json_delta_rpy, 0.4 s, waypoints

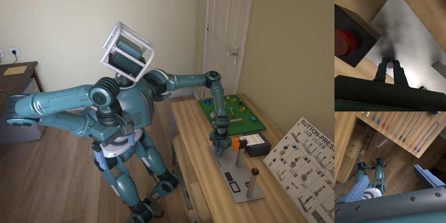R 326 -351 437, 0 0 -100, 0 -100 0, 110. L 443 214 27, 1 -1 -100, 97 -26 1, 17. Base. Camera 748 -670 916, -49 67 -56, 82 57 -4

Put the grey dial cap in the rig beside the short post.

{"right": {"position": {"x": 2.0, "y": 0.5, "z": -0.4}, "rotation": {"roll": 0.0, "pitch": 0.1, "yaw": 0.0}}, "left": {"position": {"x": -0.7, "y": 0.7, "z": -14.3}, "rotation": {"roll": -0.1, "pitch": 0.5, "yaw": 0.0}, "grip": 0.00}, "base": {"forward": 0.1, "left": 0.0, "turn_left": 0.0}}
